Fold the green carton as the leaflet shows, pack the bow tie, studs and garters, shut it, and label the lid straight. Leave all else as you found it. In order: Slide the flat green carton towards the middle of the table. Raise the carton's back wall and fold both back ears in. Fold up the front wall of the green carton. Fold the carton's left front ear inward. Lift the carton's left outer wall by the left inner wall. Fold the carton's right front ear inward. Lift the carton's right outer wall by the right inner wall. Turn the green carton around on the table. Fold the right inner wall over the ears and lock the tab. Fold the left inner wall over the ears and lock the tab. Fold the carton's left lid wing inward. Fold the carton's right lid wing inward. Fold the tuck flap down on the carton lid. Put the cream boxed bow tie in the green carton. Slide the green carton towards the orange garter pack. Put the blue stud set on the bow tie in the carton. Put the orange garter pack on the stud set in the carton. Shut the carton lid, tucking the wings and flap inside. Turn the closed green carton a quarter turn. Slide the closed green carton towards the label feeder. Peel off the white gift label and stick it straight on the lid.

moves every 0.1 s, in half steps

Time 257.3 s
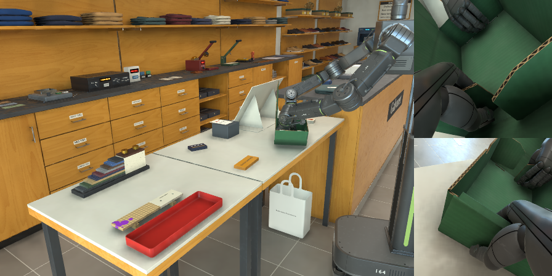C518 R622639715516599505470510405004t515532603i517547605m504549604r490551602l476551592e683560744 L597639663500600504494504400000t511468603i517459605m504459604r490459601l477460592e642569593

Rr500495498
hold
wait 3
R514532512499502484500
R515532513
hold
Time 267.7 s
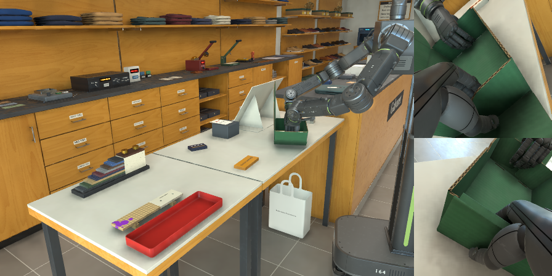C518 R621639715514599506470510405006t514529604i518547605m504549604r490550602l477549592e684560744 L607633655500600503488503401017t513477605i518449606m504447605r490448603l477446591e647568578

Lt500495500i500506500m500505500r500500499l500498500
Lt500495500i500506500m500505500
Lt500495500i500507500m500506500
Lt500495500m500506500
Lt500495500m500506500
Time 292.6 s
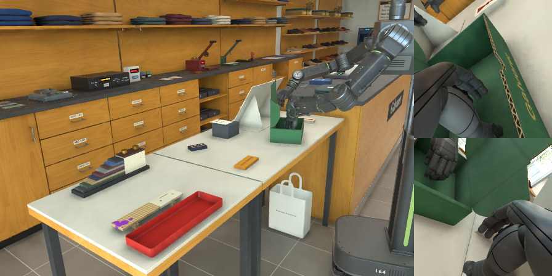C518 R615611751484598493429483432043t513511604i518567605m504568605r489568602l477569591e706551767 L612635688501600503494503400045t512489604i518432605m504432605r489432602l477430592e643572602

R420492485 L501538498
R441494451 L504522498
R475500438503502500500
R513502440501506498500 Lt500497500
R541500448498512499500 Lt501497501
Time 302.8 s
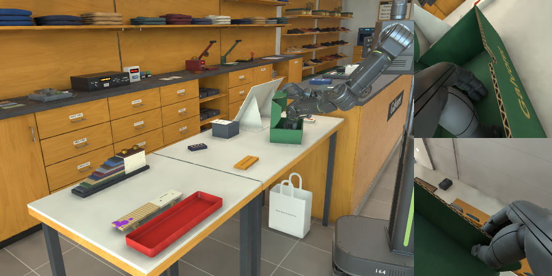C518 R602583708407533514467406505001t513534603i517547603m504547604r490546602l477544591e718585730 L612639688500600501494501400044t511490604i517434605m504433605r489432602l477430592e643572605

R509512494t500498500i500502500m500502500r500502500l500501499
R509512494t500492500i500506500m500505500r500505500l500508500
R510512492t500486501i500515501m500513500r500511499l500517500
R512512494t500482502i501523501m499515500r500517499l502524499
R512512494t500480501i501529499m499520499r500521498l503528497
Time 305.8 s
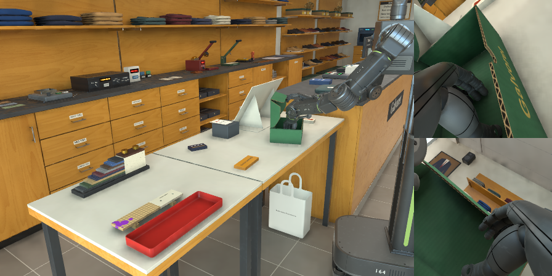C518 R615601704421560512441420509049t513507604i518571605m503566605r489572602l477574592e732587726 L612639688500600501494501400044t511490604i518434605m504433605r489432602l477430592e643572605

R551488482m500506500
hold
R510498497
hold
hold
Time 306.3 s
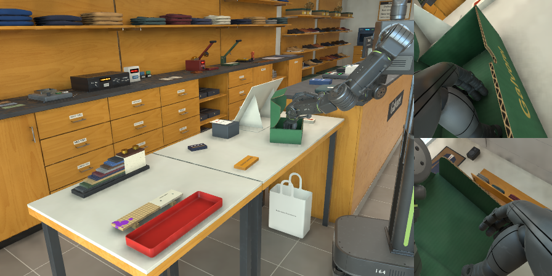C518 R621599701424564511437423510052t513507604i518572605m503572605r489572602l477574592e738587726 L612639688500600501494501400044t512490604i518434605m504433605r489432602l477430592e643572605

hold
R510502514499488487500t500495500i500505500m500505500r500506500l500505498 L502508497
R518506527499476477500t500489500i500511500m500511500r500511500l499510496 L502498497
R525506537499468470500t500484499i500513500m500516500r500513500l499513494 L503480495
R529506542499464467500i500510500r500509500l500509496 L506460492
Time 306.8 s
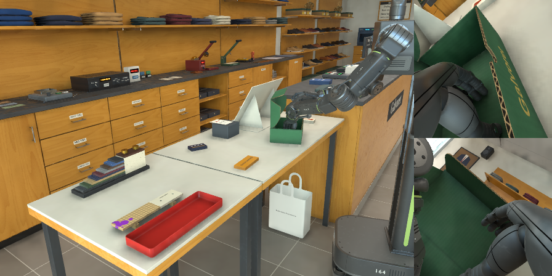C518 R624601705431572502428430502077t513494604i518584605m503584605r489584602l476584588e738583736 L612638688500600501494501400042t512488604i518433605m504433605r489432602l477430592e643572604

R534504546501464464500i500507499m500507500r500507500l500505498 L508436486503502500500t501501500m500499500
R534504549504464463500i500503499 L509420480503504500500t500501500
R531504553508466461500 L507414476
R527504558510468461500 L505414472500506500500
R527504563513470460500 L501424464500508500500
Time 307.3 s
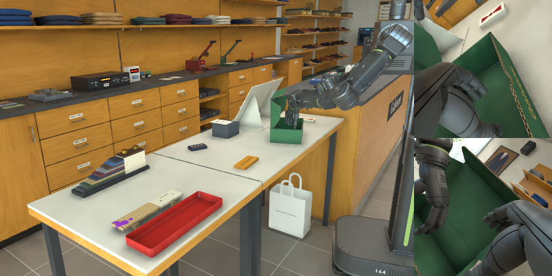C518 R630602713449586492416448483081t513490603i518588604m503589605r489589602l477586587e733564763 L613625685500600503492503400044t513489604i518433605m504432605r489432602l477430592e641569595

R527504566513470460500 L496436451500510500500
R527504566513470460500 L486458429500514500500
R526502564515470462500 L479476412501518498500
R526502564515470462500 L473490400501520498500
R526504564515470462500 L471500402501520498500
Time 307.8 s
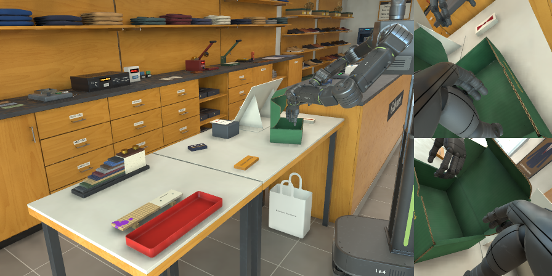C518 R636603728477597493412477459081t513490603i518588604m503589605r489589602l477586587e726540776 L610616670500600503481503402044t513489604i518433605m504432605r489432602l477430592e639564584

R527506566514470463500 L478518421498516499500
R528510568514468466500 L485534448
R535522579511464474500 L492552473500506500500
R541538588508460481500 L498560489
R549552598502456490500 L501564496
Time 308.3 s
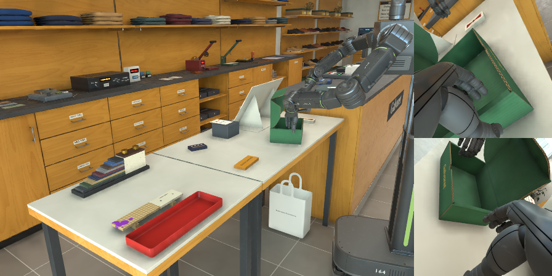C518 R643608743498600499421498438081t513490603i518588604m503589605r489589602l477586587e722527780 L607624661501600503475503403044t513489604i518433605m504432605r489432602l477430592e641563580

R552562603501452496500 L504562498
R556568605497450500500 L504546498
R555572602498450503500 L503526500499500502500
R545580583498458503500e482548485
R533582557499470504500 L501504498
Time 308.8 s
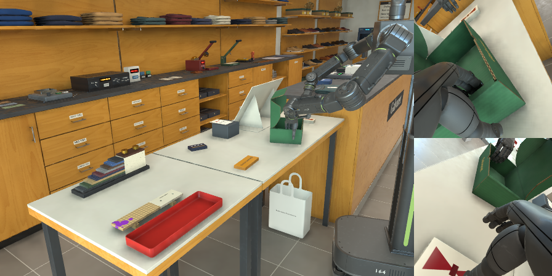C518 R653623763499600497444497417081t513490603i518588604m503589605r489589602l477586587e724534778 L607631661501600503475503403044t513489604i518433605m504432605r489432602l477430592e642566583

R520564531
R510538514502492501500
R503514502
L502498497
hold
R501498498
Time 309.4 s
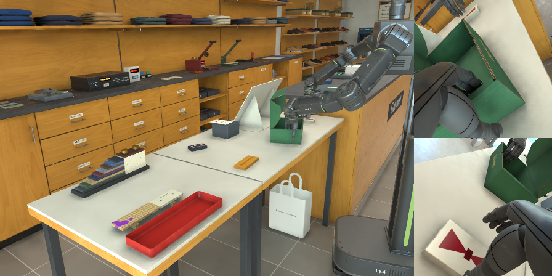C518 R655629766498600497449497414081t513490603i518588604m503589605r489589602l477586587e721539776 L607631661501600502475502403044t513489604i518433605m504432605r489432602l477430592e642566583

hold
hold
R504496498 L502498497
hold
L503498495
L502498497
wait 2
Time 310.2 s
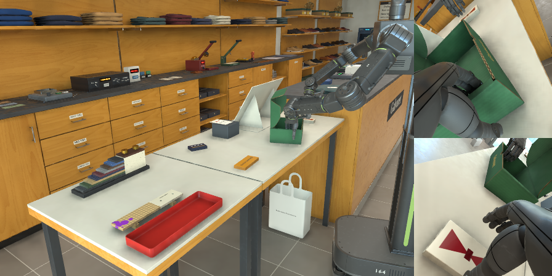C518 R655629766498600498449497414081t513490603i518588604m503589605r489589602l477586587e721539776 L607631661501600502475502403044t513489604i518433605m504432605r489432602l477430592e642566582

R498520499t500509501i500492501m500495500r500496500l500496502 Lt500495500i500505500m500504500r500505500l500506500
R498542499 L498498499
R497560500i500493501m500495500r500496500l500496502 Lt500495500i500505500m500504500r500505500
R498562499t500505500i500495500m500495500r500496500l500495502 Lt500496500i500505500m500504501r500505500l500505500
R498546499t500505500i500495500m500495500r500496500l500495502 Lt500496500i500505500m500504501r500505500l500506500
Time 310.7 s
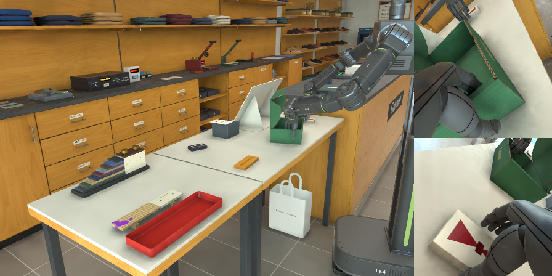C518 R654638766499600497449497414067t513500605i518578606m503582605r489583602l477578591e718544774 L607631661501600502475502403032t513483604i518440605m504437605r490439602l477437592e642566583

Rt500505500m500495500r500496500l500495502 Lt500496500i500505500m500504500r500505500
Rt500505500i500496500m500495500r500496500l499495501 Lt500496500i500505500m500505500r500505500l500505500
Rt500505500i500495500m500495500r500496500l499495500 Lt500496500i500505500m500505500r500505500l500505500
Rt500505500m500495500r500496500 Lt500496500i500505500m500505500r500505500l500505500
Rt499500500i500495500m500495500r500496500l500502500 Lt500496500i500505500m500505500r500505500l501505500
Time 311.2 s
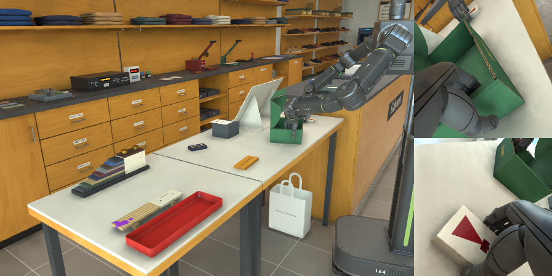C518 R654640766498600498449497414056t513505604i518573605m503574605r489577602l477571592e716547772 L607631661501600502475502403019t513477605i518447605m504445605r490446602l476446592e642566583

Ri500501500m500495500r500496500 Lt500496500i500505500m500505500r500505500l501505500
Rm500495500r500496500 Lt500496500i500505500m500505500r500505500l500505500
Rt500501500i500499500m500501500r500495500l500501500 Lt500495500i500505500m500505500r500505500l500505500
Rt501509500i500495500m500499500r500493500 Lt500495500i500505500m500505500r500505500l500505500
Rt501517500i500491500m500498500 Lt499499500i500506500m500505500l500505500
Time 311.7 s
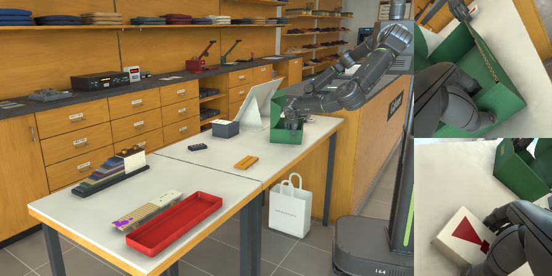C518 R654640766498600498449497414055t513504604i518572605m503572605r489571603l477575592e716547772 L607631661501600502475502403008t513474605i518453606m504452606r489452603l477452592e642566583

R501494498t501521498i500490499m500495499r500498500 Li500502500m500505500r500500499l501500500
R501464498r500498499 Li500500499m500506499l500499500
R501430498i499490499m500494499e522452525 Lt501489497i500505498m500501499r500501500l500501500
R501402498i499489499e531434532 Lt501482495i499508497m500502498r500501500l500501500
R502392497r501497500e535430530 Lt502477492i499511496m500503497l500502499
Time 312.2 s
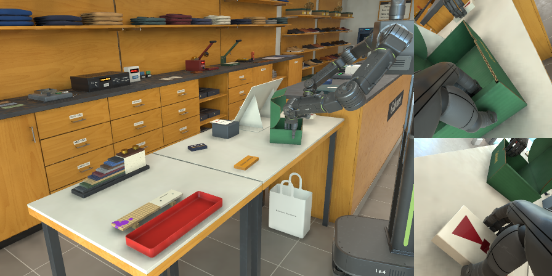C518 R654630766498600498449497414052t513507605i517572605m503572605r489571602l477575592e719541775 L607631661501600502475502403005t513472605i518455606m504454605r489453602l476453592e642566583

R499396487500506500500 Lt502479493m500505498r501503499l501502499
R493408475500512500500 Li499512496
R482430456498522499500 Lt502481493m500505498l501501500
R472452436498532499500 Li499512495m500505497
R464472419498540499500
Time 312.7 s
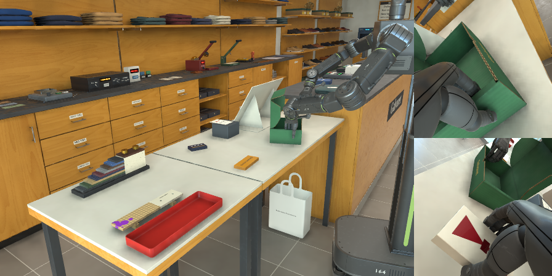C518 R651615760499600498438498421052t513507605i517571605m503571605r490571602l477575592e725531779 L607631661501600502475502403005t513472605i517455606m503454605r490454602l477453592e642566583

R459486405500546500500t499518498r500497500e479484502
R457490401499548502500e463482501
R458492400499548502500e452484498
R458492400496548502500e453500494
R458492397496548502500
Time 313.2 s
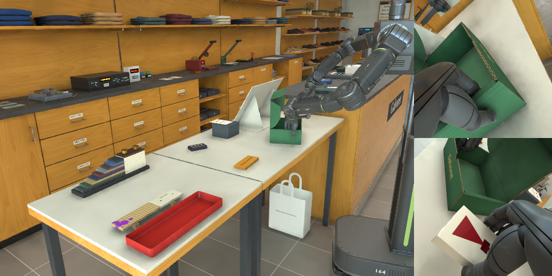C518 R644614743499600500419499442052t513507604i517571605m503571605r489571602l477575592e719528779 L607631661501600502475502403005t513472605i516455606m503454605r490454602l477453592e642566583

R454492395498550503500 Lr500502499l499501500
R450494397499552504500
R442496398499554504500
R434498400499554504500 Ll501502499
R426502397500554503500
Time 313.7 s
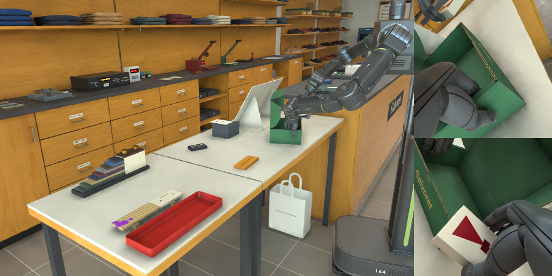C518 R632613721498600499403498475052t513507604i517571605m503571605r489571602l477575592e711542773 L607631661501600502475502403005t513472605i516455606m503454605r490454602l476454592e642566583

R420506395500554503500e406582422
R417510393500552500500e397576406
R417510393500552500500e394568394
R415510391500552500500e392552382
R417510393502550501500e396542373
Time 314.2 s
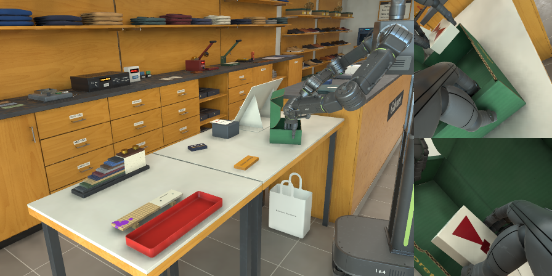C518 R615615700498600499401498510052t513507604i517571605m503571605r489571602l477575592e692556756 L607631661501600502475502403005t513472605i516455606m503454605r490454602l476454592e642566583

R435508415502540501500e418528394
R461504448 L503500500
hold
hold
hold
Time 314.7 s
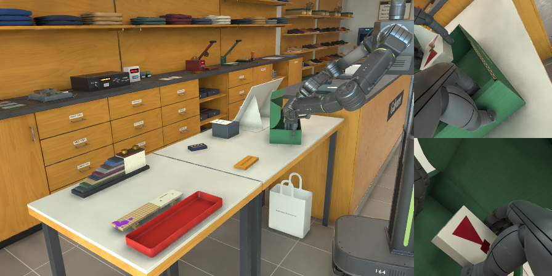C518 R608616691497600500403497524052t513507604i517571605m503571605r489571602l477575592e682560742 L607631660501600502475503403005t513472605i516455606m503454605r490454602l476455591e642566583

R502500501t498518498i501490500 Lt501481493
Ll499500500
hold
R498514499500498500500
R494536498500496500500
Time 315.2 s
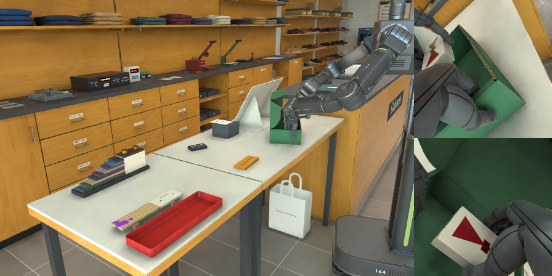C518 R608617691497600500403497523052t511506604i518571605m503571605r489571602l477575592e682560742 L607631660501600502475503403005t513472605i516455606m503454605r490454602l475454592e642566583

R490554498500494500500t501518498 Lm501504498l501501500
R487564498500492500500
R487566498500492500500
R487568498499492502500
R488564499
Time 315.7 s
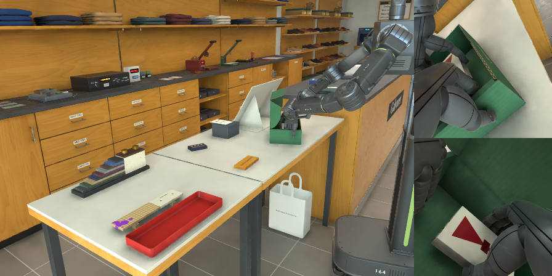C518 R605630690497600500402498518052t511506604i518571605m503571605r489571602l477575592e682563737 L607631660501600502475503403005t513472605i516455606m504454605r490454602l476455592e642566582

R491556499499494502500e494512471
R494544498
R498534499t502519498i499490499
R500522500
R502512501502500501500
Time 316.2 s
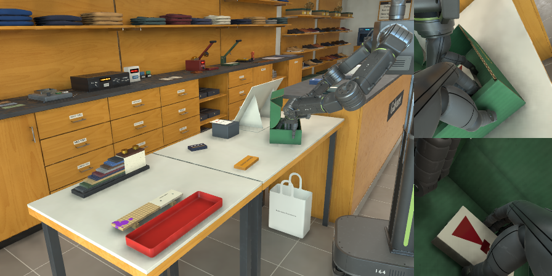C518 R604638690497600500401497516052t512506604i518571605m503571605r489571602l477575592e681566733 L607631660501600502475503403005t513472605i516455606m504454605r490454602l476455592e642566583

hold
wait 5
R503498502
hold
Li500513495l502501500
hold
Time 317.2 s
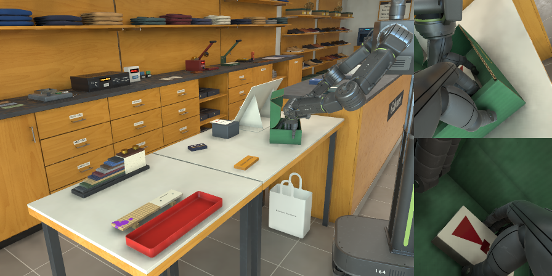C518 R604639690497600500401497516052t513506604i518571605m503571605r489571602l477575592e681566732 L607631660501600502475503403005t513472605i516455606m504454605r490454602l477455592e642566583

hold
Rt500512500i500494500m500497500r500498500 Lt501475489i500516493m500505498l500501499
Rt500503500i500499500m500499500r500499500 Lt504465481i499522489m500508496r500503499l500502499
Rt500499500i500501500m500501500r500501500l500501500 Lt504465480i499522488
Rt500499500i500502500m500502500r500502500l500502499 Lt504464480i499523488m500509495l501501500
Rt500499500i500502500m500502500r500503500 Li498522489
Rt500498500i500502500m500503500r500503500l500503499
Rt500494500i500506500m500506500r500507500l500506498
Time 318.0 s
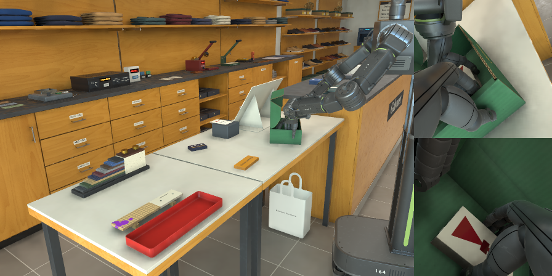C518 R604639690497600500401497516058t513503604i518574605m503574605r489574602l477575592e682566732 L607631660501600503475503403004t513471604i518455606m503454605r489454602l477455592e642566583

Rt500492500i500509500m500509500r500509500l499509496
Rt500494500l499506497
Lm501509496r500504499l499502499
hold
hold
hold
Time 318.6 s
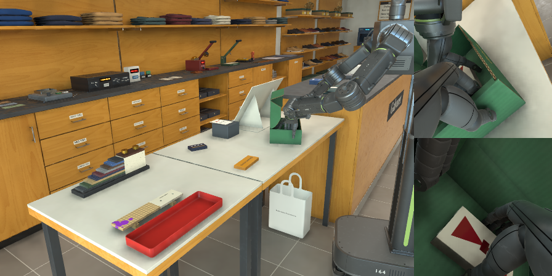C518 R604639690497600500401497516074t513496604i518583605m503583605r489583602l477580590e682566732 L607631660501600503475503403004t513471605i518455606m503455605r489455602l476455591e642566583

hold
R503490500
R506462499
R511430498
R514408498e496470544
R517400500e495464545
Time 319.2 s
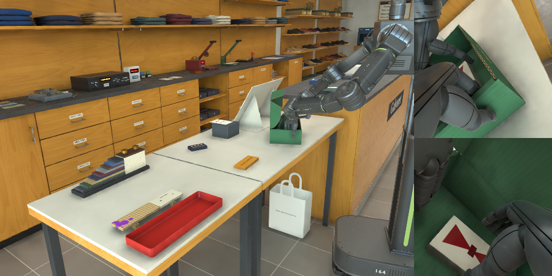C518 R605629690496600500401496516074t513496604i518583605m503583605r489583602l477580590e682564736 L607631661501600503474503403004t513471605i518455606m503455605r489455602l476455591e642566583

R519402508500498500500
R527410521498492499500
R540424548500484497500 Li498523488r501504498l501501500
R553440574501478498500
R564452596501472498500e569448607
